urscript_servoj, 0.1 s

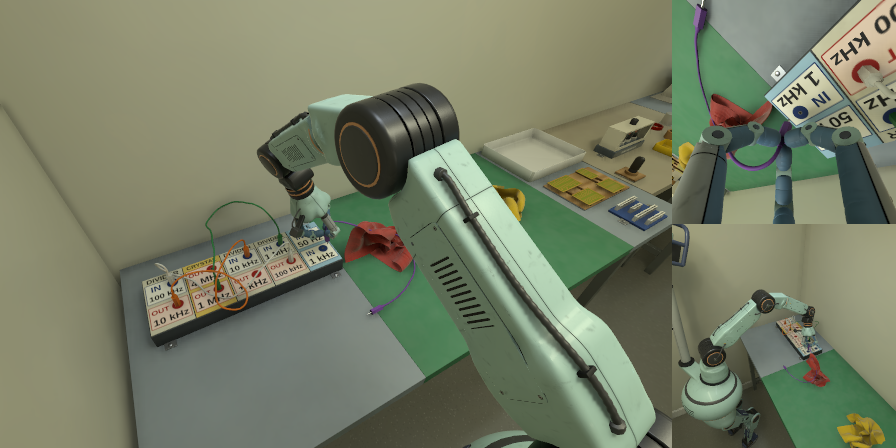R joints 20 45 72 -18 63 -1, 508 -283 99, -21 -27 -94, 97 -19 -16, 7, tips 0 -13 132, 9 4 132, -10 6 132. Torso joints 273. Base. Camera 136 206 671, 43 -62 -66, -81 -58 1
servoj([0.3557, 0.7775, 1.2627, -0.3225, 1.1012, -0.0161])
rq_move(243)
set_thumb([0.000, -0.013, 0.132])
set_index([0.009, 0.004, 0.132])
set_middle([-0.010, 0.006, 0.132])
set_torso([0.273])
set_base([0.000, 0.000, 0.0000])

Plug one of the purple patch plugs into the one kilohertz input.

servoj([0.3504, 0.7989, 1.2243, -0.3187, 1.1173, -0.0170])
rq_move(255)
set_thumb([0.000, -0.006, 0.127])
set_index([0.005, 0.001, 0.129])
set_middle([-0.002, 0.000, 0.125])
set_base([0.000, 0.000, -0.0003])
